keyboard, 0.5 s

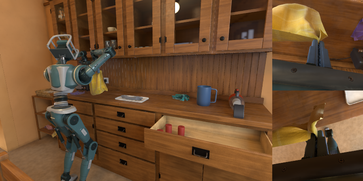R -417 107 1640, 11 98 16, 83 0 -55, 2. L -566 107 1743, 11 98 16, -82 0 57, 2. Base. Camera 599, -1 20 98, 100 3 0

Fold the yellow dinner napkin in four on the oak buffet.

R> a32 r3 s48 k10 j7 x2 L> a31 r3 s47 k10 j7 x2
